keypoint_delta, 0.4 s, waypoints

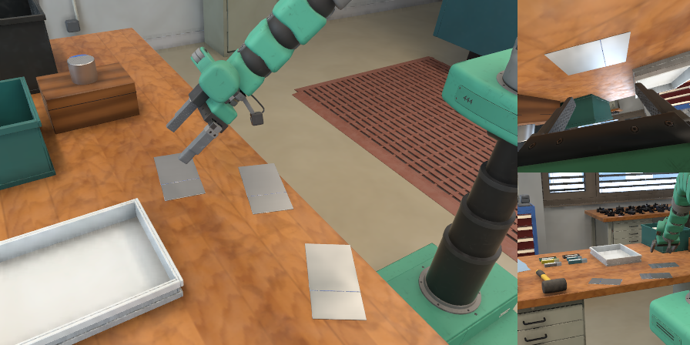R -137 464 702, -68 69 -26, 34 -2 -94, 108. Camera 555, 2 61 79, 100 -4 0

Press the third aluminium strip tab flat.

R529458511501501498502500499
